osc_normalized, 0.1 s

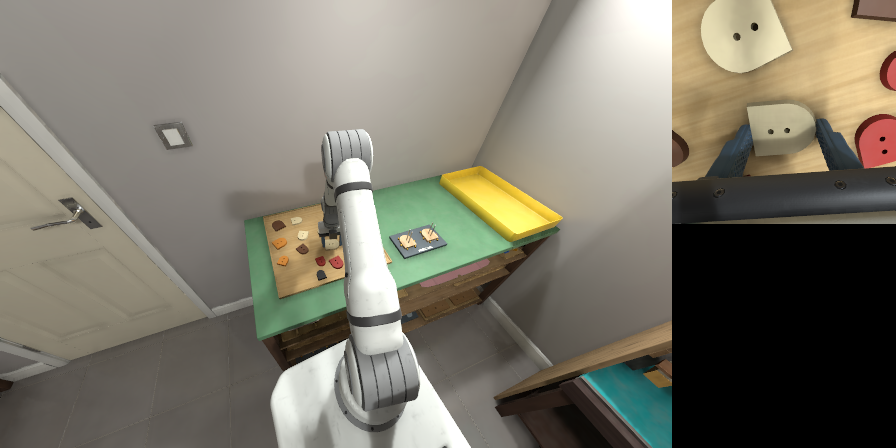R 581 -137 822, 0 0 -100, -30 -95 0, 64. Base. Head -25 45. Camera -2 116 1578, 64 -30 -71, -42 -91 0

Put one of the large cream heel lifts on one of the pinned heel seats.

[-0.002, -0.006, 0.040, 0.000, 0.000, 0.000, -0.02, 0.000, 0.000, 0.000, 0.000, 0.000]
